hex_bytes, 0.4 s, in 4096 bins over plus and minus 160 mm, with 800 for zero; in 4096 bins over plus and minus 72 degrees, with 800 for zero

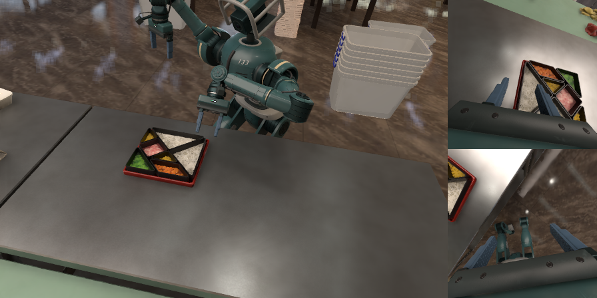R -219 582 1295, 0 100 0, -66 0 75, 110. L -9 700 908, -19 69 -70, -98 -8 18, 55. Base. Camera 837, 5 65 76, 100 -7 0

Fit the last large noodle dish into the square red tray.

8008008008008008000008197906FB80080080066D800800800
